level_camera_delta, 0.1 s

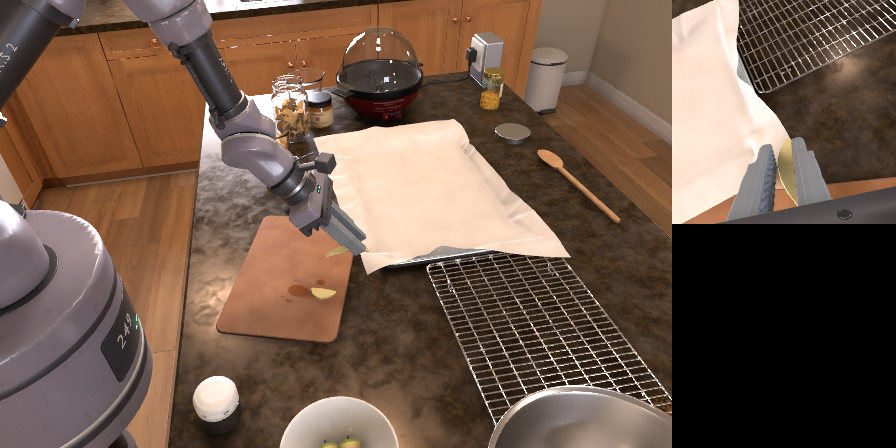R 6 573 670, 60 80 2, -6 7 -100, 18. Camera 676, -3 62 78, 100 5 0

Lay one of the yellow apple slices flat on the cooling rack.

R546500478501499501499
